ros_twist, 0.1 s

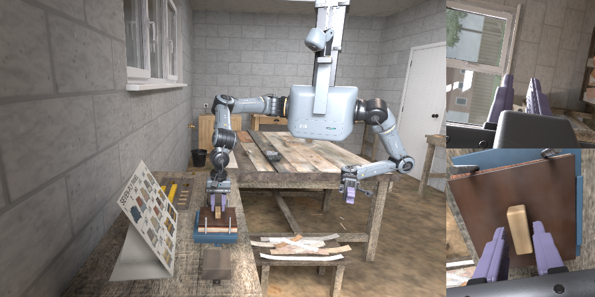R 585 -328 104, 0 0 -100, 41 -91 0, 32. L 327 172 139, 100 -1 -1, -1 -1 -100, 20. Base. Camera 1501 65 597, -90 -37 -24, -39 92 3

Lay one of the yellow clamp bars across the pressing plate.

right_twist: {linear: {x: -0.066, y: -0.111, z: 0.098}, angular: {x: -0.01, y: 0.00, z: 0.04}}
right_gripper: {position: 0.032}
left_twist: {linear: {x: 0.000, y: 0.000, z: 0.000}, angular: {x: 0.00, y: 0.00, z: 0.00}}
left_gripper: {position: 0.020}
cmd_vel: {linear: {x: 0.000, y: 0.000}, angular: {z: 0.00}}
